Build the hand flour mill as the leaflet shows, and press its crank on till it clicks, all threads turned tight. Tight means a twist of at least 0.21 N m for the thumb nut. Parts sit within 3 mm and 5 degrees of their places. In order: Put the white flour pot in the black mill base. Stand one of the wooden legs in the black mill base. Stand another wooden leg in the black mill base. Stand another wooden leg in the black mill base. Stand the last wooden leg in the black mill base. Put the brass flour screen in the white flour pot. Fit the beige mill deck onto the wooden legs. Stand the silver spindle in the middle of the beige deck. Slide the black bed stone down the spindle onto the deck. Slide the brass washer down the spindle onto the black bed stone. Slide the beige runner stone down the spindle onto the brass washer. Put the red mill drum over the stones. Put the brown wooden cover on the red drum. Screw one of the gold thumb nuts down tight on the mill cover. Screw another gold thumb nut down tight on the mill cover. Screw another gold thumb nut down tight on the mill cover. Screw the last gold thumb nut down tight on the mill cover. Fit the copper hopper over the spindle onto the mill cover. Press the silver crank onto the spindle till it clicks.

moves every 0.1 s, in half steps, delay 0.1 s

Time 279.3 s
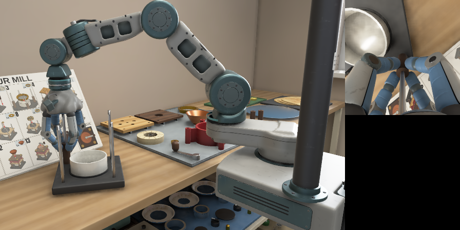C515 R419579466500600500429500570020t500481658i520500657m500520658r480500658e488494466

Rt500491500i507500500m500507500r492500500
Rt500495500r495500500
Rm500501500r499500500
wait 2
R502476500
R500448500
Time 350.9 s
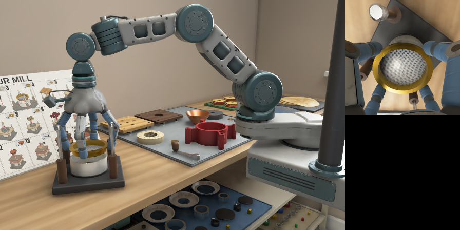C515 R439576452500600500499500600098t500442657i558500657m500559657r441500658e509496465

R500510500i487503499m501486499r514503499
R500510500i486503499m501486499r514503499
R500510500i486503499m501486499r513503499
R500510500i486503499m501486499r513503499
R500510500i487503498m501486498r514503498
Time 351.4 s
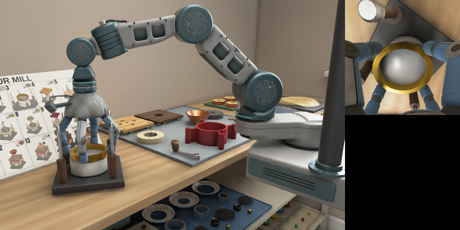C515 R439579452500600500499500600098t500442657i558500657m500559657r441500658e509497465

R502510502i487503498m501486498r514503498
R502512502i486503499m501486499r513503499
R500498500i486503499m501486499r513503499
Rt500506500i486503499m501486499r512503499
Ri486503499m501486499r511503499
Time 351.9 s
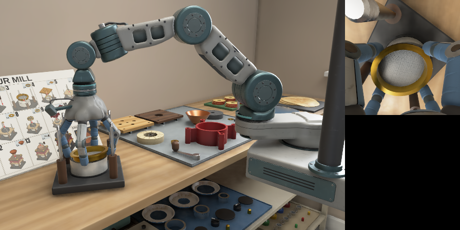C515 R439580452500600500499500600096t500444657i558500657m500559657r443500657e508497465

Ri486503499m501486499r511503499
Ri487503499m501486499r511503499
Ri487503499m501486499r511503499
R500498502502500502500i486503499m501486499r511503499
Ri486503499m501486499r511503499
R500498502504500504500i486503499m501486499r511503499
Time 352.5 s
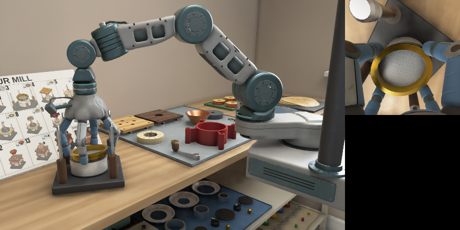C515 R439580453499600501499499600096t500444658i558500658m500559657r443500657e509497464

R500498502504500504500i486503498m501486498r511503498
R498496502504500504500i486503498m501486499r511503499
R498496502504500504500i486504498m501486499r511504499
R498498502504500504500i487504498m501487499r511504499
R500498502504500504500i487504498m502486499r511504499
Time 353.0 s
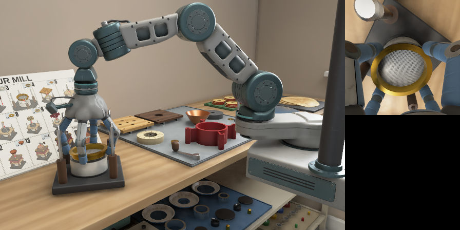C515 R439579453496600504499496600096t500444658i557500658m500559657r443500657e510496463

R498498502504500504500i487504499m502486499r511504499
R498498502504500504500i486504499m502486499r511504499
Ri486504499m502486499r511504499
R500498502i486504498m502486499r511504499
R500500502i486504498m502486499r511504499
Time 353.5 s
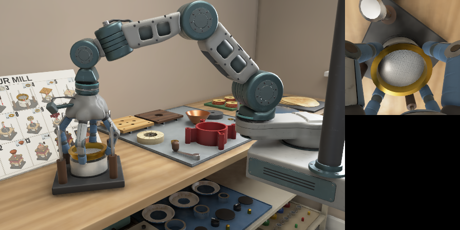C515 R438579454493600506499494600096t500444658i558500658m500559657r443500657e511495462

R500504502t500505500i486504498m502486499r511504499
R500508500i487504498m502486498r511504499
R502510500i487504498m502486498r511504499
R502510500i487504498m502486498r510504499
R500510500i486504498m502487499r510504499
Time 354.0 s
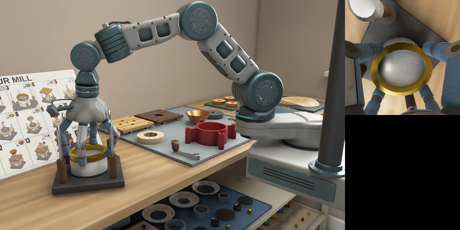C515 R438581454493600506499494600096t500444658i558500657m500559657r443500657e511495462

R500512502i486504498m502487499r510504499
R500496502t500504499i486504498m502487499r511504499
R500496500i487504498m502486498r511504499
Ri486504498m502485498r511504499
Ri487504499m502486499r511504500
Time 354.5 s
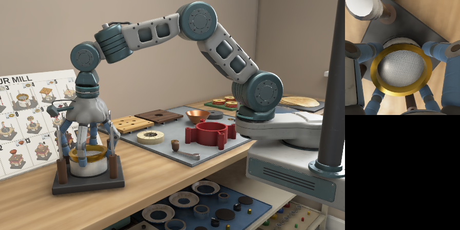C515 R438581454493600506499494600095t500444657i557500657m500558657r443500657e511495462

Ri487504498m502487499r510504499
Ri487504498m502487499r510504499
R500498502502500502500i487504499m502486499r510504499
R498498502i487504499m502486499r510504499
R498496502502500502500i486504499m502486499r510504499
R498496502504502502500i486504498m502487498r510504499
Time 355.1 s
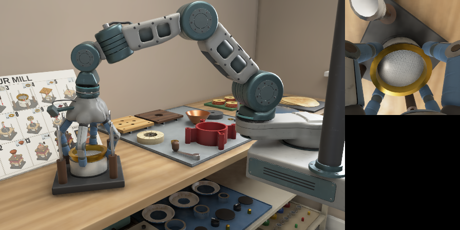C515 R438581454492599507499493600095t500444657i557500657m500558657r443500657e511495462

R498496502i486504498m502487498r510504499
Ri486504498m502486498r510504499
R500502502i487504499m502487499r510504499
R500506500i487504499m502487499r510504499
R500510500i487504499m502487499r510504499
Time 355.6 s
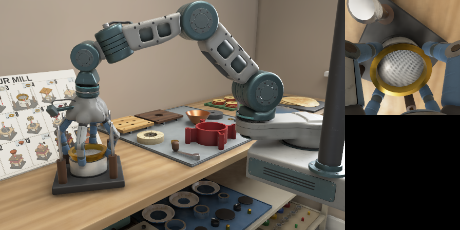C515 R438581454491599508500492600095t500444657i557500657m500558657r443500657e511495461

R500500500i486504498m502486498r510504499
Ri486504498m502486498r510504499
Ri486504498m502486498r510504499
Ri487504498m502488499r510504499
Ri487504498m503488499r510504499
Ri487504498m503488499r510504499
Ri487504498m503487498r510504499
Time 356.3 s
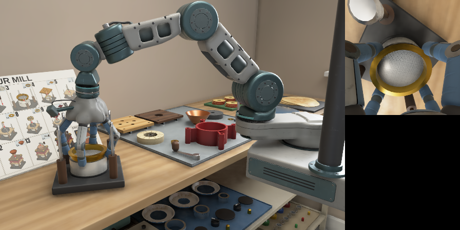C515 R438581454491599508500492600095t500444657i557500657m500558657r443500657e511495461

R498498502502500500500i487504498m503486498r510504499
R498496502i487504498m503486498r510504499
Ri487504499m503488499r510504500
R500498500502500500500i487504499m503488499r510504500
R500502500i487504499m503488499r510504500
R500506500i486504498m503487498r510504499
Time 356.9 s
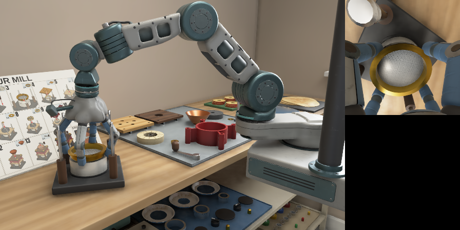C515 R438580454491599510500490600095t500444657i557500657m500558657r443500657e511495460

R500510502i486504498m503486498r510504499
R500500500i486504498m503486498r510504499
R500498502i487504499m503488499r510504499
Ri487504499m503488499r510504499
Ri487504499m503488499r510504499
